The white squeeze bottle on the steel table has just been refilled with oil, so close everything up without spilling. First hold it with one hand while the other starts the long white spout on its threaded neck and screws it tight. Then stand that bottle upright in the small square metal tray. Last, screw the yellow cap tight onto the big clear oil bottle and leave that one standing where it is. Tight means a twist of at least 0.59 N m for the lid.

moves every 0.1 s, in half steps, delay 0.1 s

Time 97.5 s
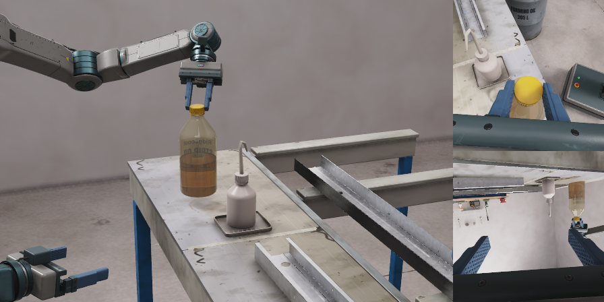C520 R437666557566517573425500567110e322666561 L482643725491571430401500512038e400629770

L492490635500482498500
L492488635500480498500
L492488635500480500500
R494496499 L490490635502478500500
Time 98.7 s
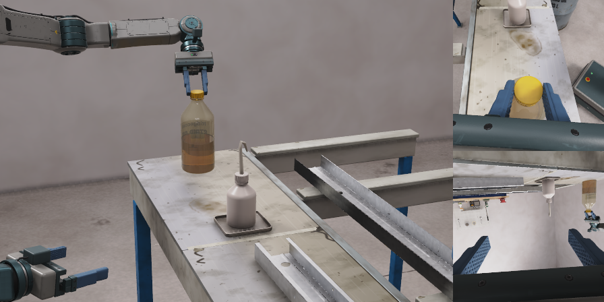C520 R437666557566517573425500567110e322666561 L481650780511571431401499484038e387609792

L493500496
hold
hold
hold
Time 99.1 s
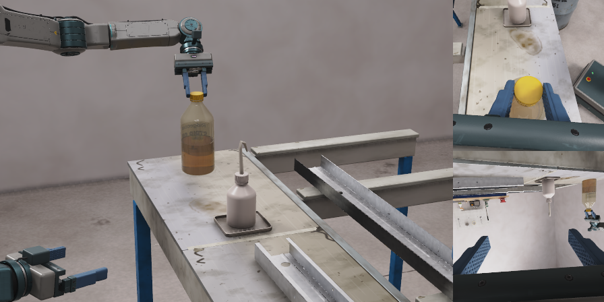C520 R437666557566517573425500567110e322666561 L480650780512571431401500484038e387609791

hold
hold
hold
hold
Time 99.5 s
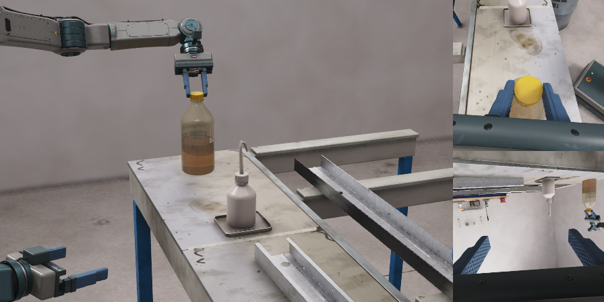C520 R437666557566517573425500567110e322666561 L480650780512571431401500484038e387609791

R495496497
R493498494
L495500497500500500500
hold
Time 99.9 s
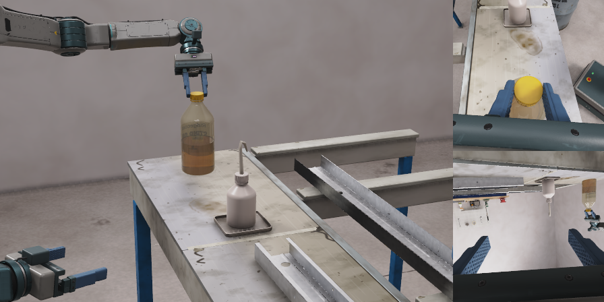C520 R436666557566517573425500567110e322666561 L480650780512571430401500483038e387609791

hold
hold
L495502497500500500530
hold
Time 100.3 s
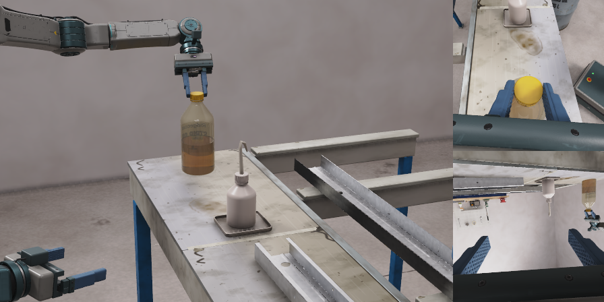C520 R436666556566517573425500567110e322666561 L480650780512571430401500483038e387609791

R498496500
hold
hold
hold
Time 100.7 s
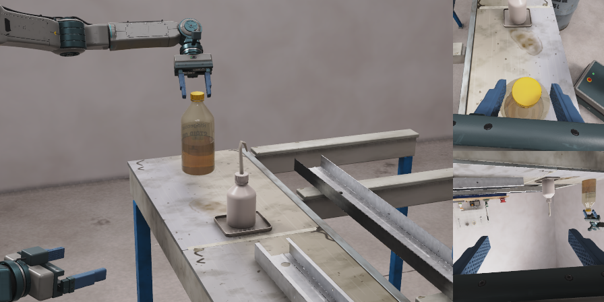C520 R436666556566517573425500567110e322666561 L480651780512571430401500483068e387610791

hold
L493488505
L491478514
L490462529
